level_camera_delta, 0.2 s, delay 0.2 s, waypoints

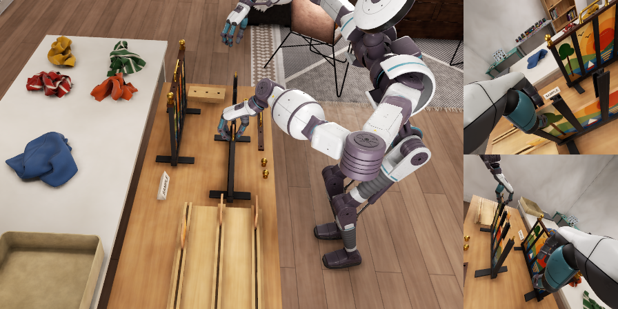R 51 1017 1893, -11 99 -13, -65 -17 -74, 41, tips 21 27 153, 30 88 155, 6 88 154. L 51 1125 1350, -3 100 0, 100 3 -1, 14, tips 21 -40 153, 29 -74 155, 6 -74 155. Base. Camera 1453, 3 67 74, 100 -4 0

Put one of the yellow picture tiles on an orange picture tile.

R500500500500501499501t500501500i500500500m500500501 L500494500498500500501t500500500i501498500m500498500 B500500500
